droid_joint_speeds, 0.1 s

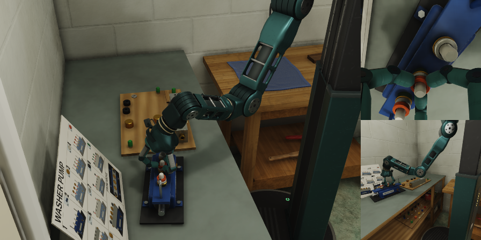R joints -45 28 89 -25 -83 -145, 465 317 89, 3 1 -100, -100 -9 -3, 19, tips 0 -19 131, 15 9 131, -16 9 131. Torso joints 681. Base. Camera 333 1253 934, 6 -82 -57, -100 -7 -2

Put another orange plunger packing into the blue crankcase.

[-0.01, -0.02, 0.20, 0.00, -0.15, -0.06, 0.96, 0.000, -0.042, 0.018, 0.050, 0.035, 0.033, -0.055, 0.035, 0.033, 0.001, 0.000, 0.000, 0.00]
